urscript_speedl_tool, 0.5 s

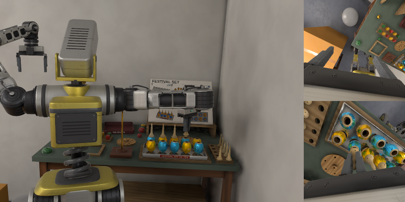R 202 411 1276, 0 100 0, -73 -1 -69, 10. L -609 124 1286, 0 100 0, 97 0 25, 110. Base. Camera 547, 1 20 98, 100 -4 0

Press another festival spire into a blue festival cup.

speedl(in_tool([0.000, 0.002, 0.042, 0.00, 0.00, 0.00]), a=5) # right
rq_move(255) # right
speedl(in_tool([0.000, 0.000, 0.000, 0.00, 0.00, 0.00]), a=5) # left
rq_move(0) # left
set_base([0.000, 0.000, 0.000])
